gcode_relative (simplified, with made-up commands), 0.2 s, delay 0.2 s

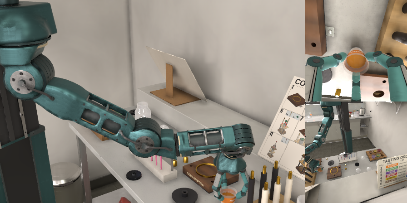R 471 382 55, 0 0 -100, 71 -70 0, 46, tips 0 -31 152, 27 16 152, -27 16 152. Base. Camera 859 -493 736, -57 74 -36, 80 60 -3

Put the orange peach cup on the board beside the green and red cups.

G91 G1 X-2.6 Y2.8 Z34.2 A0.0 B0.0 C-4.1 S31.1
